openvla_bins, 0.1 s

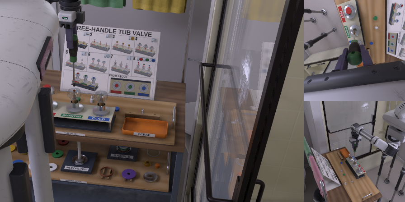R -276 -201 1298, -7 86 51, 11 -50 86, 31. Base. Camera 1700, 7 -85 -52

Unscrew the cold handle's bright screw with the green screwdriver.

129 128 127 127 148 140 49 128 128 128
